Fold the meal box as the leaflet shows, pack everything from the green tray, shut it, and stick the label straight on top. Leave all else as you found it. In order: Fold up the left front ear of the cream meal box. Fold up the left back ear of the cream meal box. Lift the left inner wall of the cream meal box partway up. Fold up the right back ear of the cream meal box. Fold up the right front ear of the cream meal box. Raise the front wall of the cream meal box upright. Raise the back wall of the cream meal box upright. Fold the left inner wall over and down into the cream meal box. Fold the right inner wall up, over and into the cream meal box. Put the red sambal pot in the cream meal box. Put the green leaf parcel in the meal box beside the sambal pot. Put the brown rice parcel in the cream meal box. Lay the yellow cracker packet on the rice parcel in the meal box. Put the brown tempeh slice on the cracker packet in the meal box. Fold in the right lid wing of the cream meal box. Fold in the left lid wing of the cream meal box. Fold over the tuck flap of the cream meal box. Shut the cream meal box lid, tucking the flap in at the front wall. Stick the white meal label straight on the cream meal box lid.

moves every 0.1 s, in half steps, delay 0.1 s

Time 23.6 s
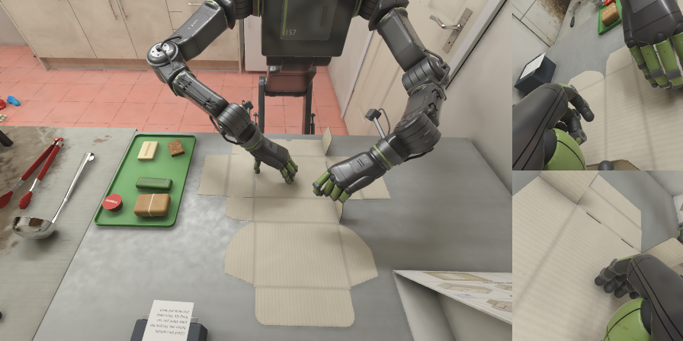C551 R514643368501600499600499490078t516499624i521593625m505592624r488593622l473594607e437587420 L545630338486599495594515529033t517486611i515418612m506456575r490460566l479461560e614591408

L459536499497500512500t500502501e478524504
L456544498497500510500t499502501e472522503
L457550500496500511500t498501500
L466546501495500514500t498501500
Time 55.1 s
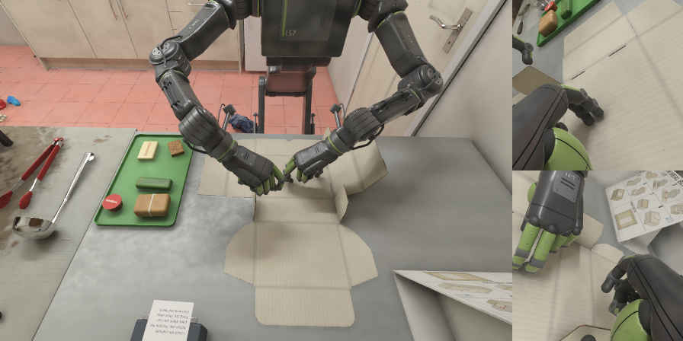C551 R504625345517598494594482470035t515513611i515581612m506544574r490540566l478539560e437583418 L535644364500600500599500516068t516497624i524412625m507415624r490460565l478461559e618597412

R449500575504496505500
R446516581502498503500
R450522583502498503500e438496570
R461528588502498503500e444490571
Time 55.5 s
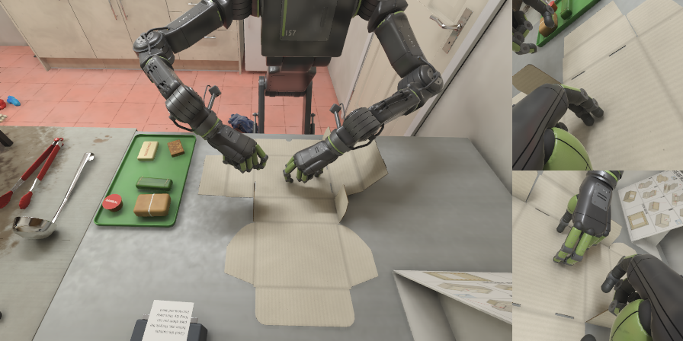C551 R493626360514599495594485471035t515513611i515581612m506544574r490540566l478539560e426583428 L535644364500600500599500516068t516497624i524413625m507415624r490460565l478461559e618597412

R477532588
R487534591501502502500
R489536591
R493538586501502502500
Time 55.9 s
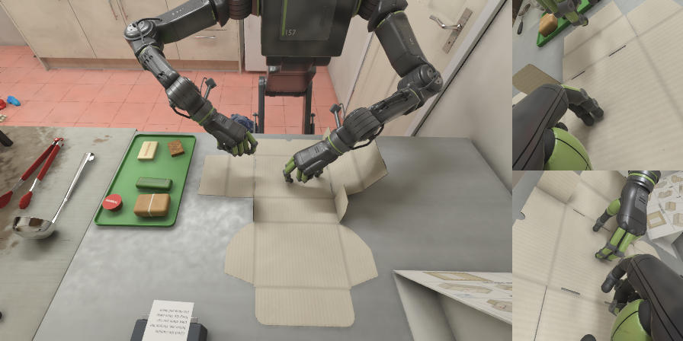C551 R488633380513599495595487470035t515513611i515581612m506544574r490540566l478539560e415581444 L535644364500600500599500516068t516497624i524413625m507415624r490460565l478461559e618597412

R494540575501502502500
R499544548503502500500
R503546523
R504530505
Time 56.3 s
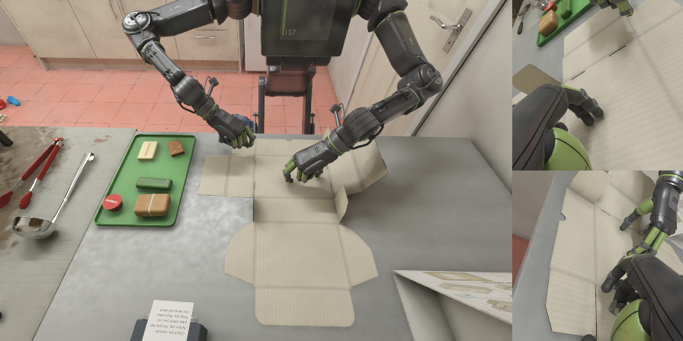C551 R487643394512599496594487469035t515513611i515581612m506544574r490540566l478539560e410580456 L535644364500600500599500516068t515497624i524413625m506415624r490460565l478461559e618597412

R503510498
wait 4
R503498498
hold
hold
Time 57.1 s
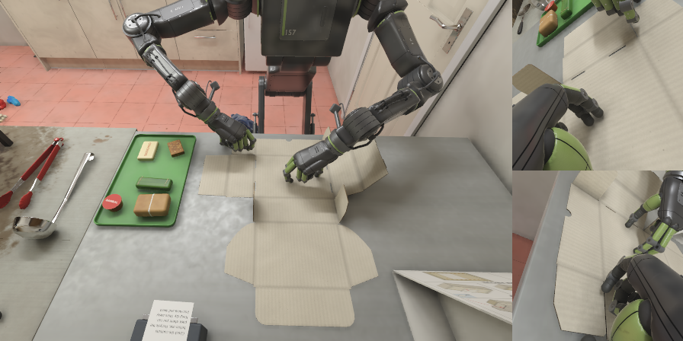C551 R487644394512599496594487469035t515513611i515581612m506544574r490540566l478539560e411581455 L535644364500600500599500516068t515497624i524413625m507415624r490460565l478461559e618597412

hold
R502502496
R502506496
R502508499
R500508500
R502500499
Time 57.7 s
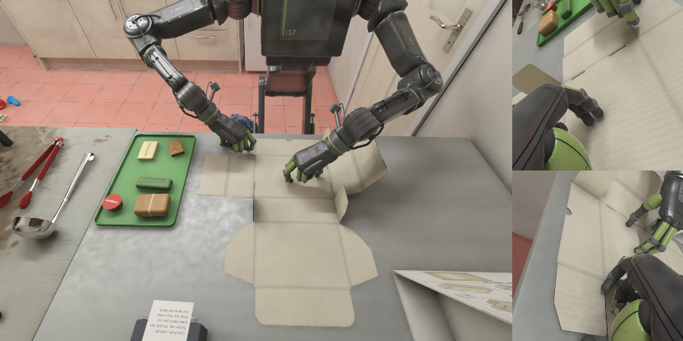C551 R487645393512599496594487469035t515513611i515581612m506544574r490540566l478539560e411581455 L535644364500600500599500516068t515497624i524413625m506415624r490460565l478461559e618597412

hold
Rt500499500
Rt500499500
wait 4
R506500498
R510500500
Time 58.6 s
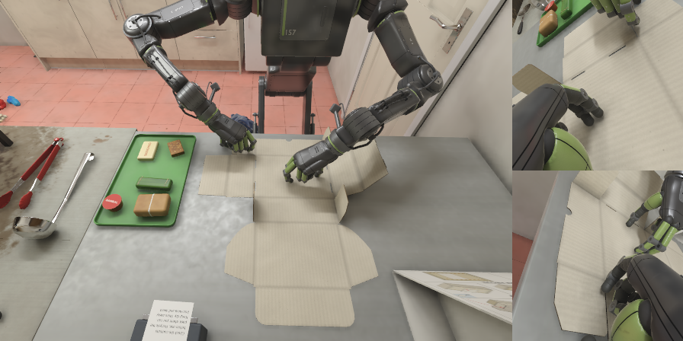C551 R487645393512599496594488469035t515512611i515581612m506544574r490540566l478539560e411581455 L535644364500600500599500516068t515497624i524413625m506415624r490460565l478461559e618597412

R510500500t500500501
R510500500
R510500500
R510500500
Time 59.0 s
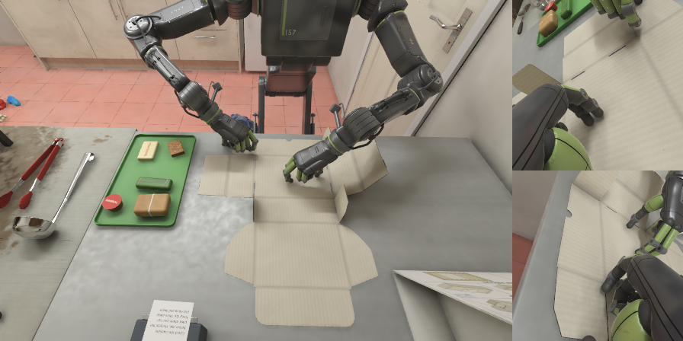C551 R489645394512599496594488469036t515512611i515581612m506544574r490540566l478539560e411582454 L535644364500600500599500516068t515497624i524413625m506415624r490460565l478461559e618597412

R500500497500500500500
hold
hold
Rt500501500
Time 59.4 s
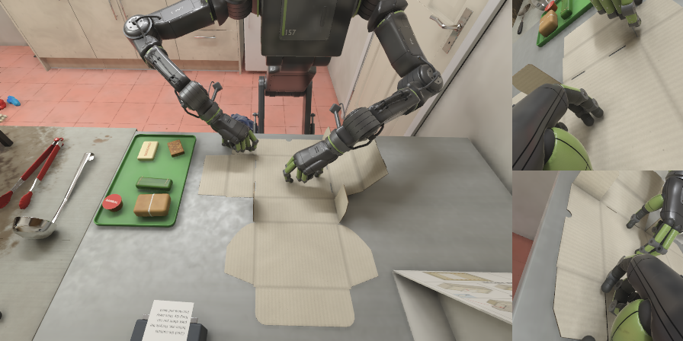C551 R489645393512599496594488469035t515512611i515581612m506544574r490540566l478539560e411582454 L535644364500600500599500516068t515497624i524413625m506415624r490460565l478461559e618597412

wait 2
R506502501t500501499
R507500502
R508494501
R510488500t502501500
R512480499
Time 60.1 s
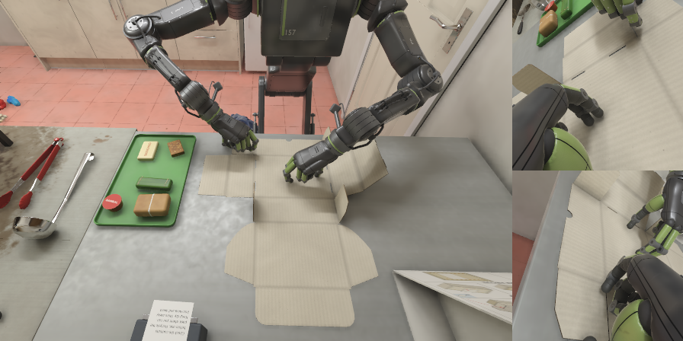C551 R489645394511599496594488469036t513511611i515581612m506544574r490540566l478539560e411582454 L535644364500600500599500516068t515497624i524413625m507416624r490460565l478461559e618597412

R512474499t503502499
R517468499t503503499
R522466499t503504498
R527464499t503504498
